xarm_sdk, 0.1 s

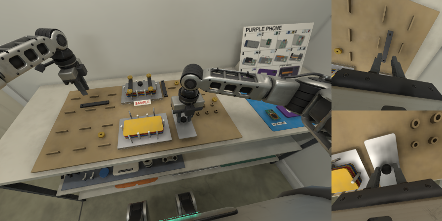R 411 -141 49, 0 0 -100, 1 -100 0, 36. L 600 271 109, 0 0 -100, 100 4 0, 27. Base. Head -10 50. Camera 116 -13 476, 63 -11 -77, -17 -99 0
right.set_servo_cartesian([411.0, -141.3, 48.7, -179.9, 0.0, 0.3])
right.set_gripper_position(275)
left.set_servo_cartesian([600.0, 271.0, 109.0, 179.9, 0.2, 92.0])
left.set_gripper_position(209)
base.move(0.0, 0.0, 0.0)
head.move(-9.7, 49.9)

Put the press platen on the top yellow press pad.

right.set_servo_cartesian([411.1, -141.2, 48.5, -179.9, 0.0, 0.3])
right.set_gripper_position(0)
left.set_servo_cartesian([600.1, 271.1, 108.8, 179.9, 0.2, 92.0])
